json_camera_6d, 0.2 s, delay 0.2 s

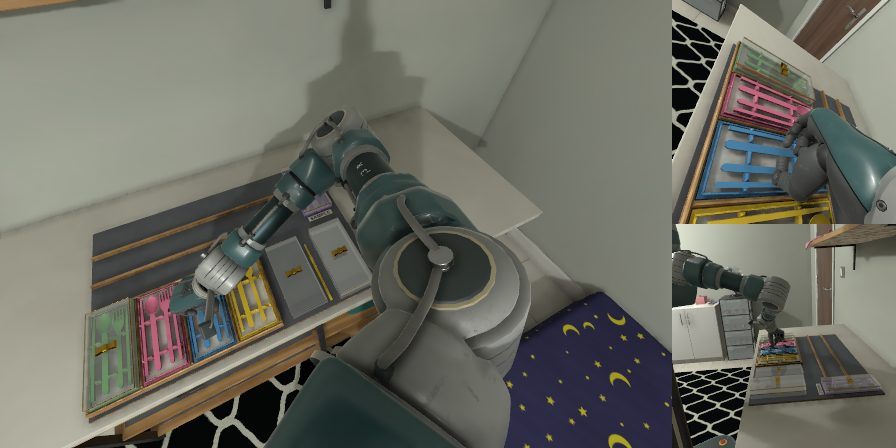R -318 211 652, -3 57 82, -100 4 -7, 4, tips 17 33 107, 18 62 108, 6 43 72, -10 40 64, -22 39 57. Base. Head -56 55. Camera 714, 0 -57 -82
{"arm": {"position": [-0.318, 0.211, 0.652], "rotation": [0.071, 0.824, -0.563, -0.997, 0.040, -0.066], "gripper": 0.004, "thumb": [0.017, 0.033, 0.107], "index": [0.018, 0.062, 0.108], "middle": [0.006, 0.043, 0.072], "ring": [-0.010, 0.040, 0.064], "little": [-0.022, 0.039, 0.057]}, "base": [0.000, 0.000, 0.000], "head": [-0.972, 0.960]}

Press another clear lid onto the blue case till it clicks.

{"arm": {"position": [-0.262, 0.181, 0.666], "rotation": [-0.246, 0.799, -0.549, -0.969, -0.213, 0.125], "gripper": 0.004, "thumb": [0.017, 0.033, 0.107], "index": [0.018, 0.062, 0.108], "middle": [0.006, 0.043, 0.074], "ring": [-0.010, 0.041, 0.065], "little": [-0.022, 0.039, 0.059]}, "base": [0.000, 0.000, 0.000], "head": [-0.970, 0.960]}
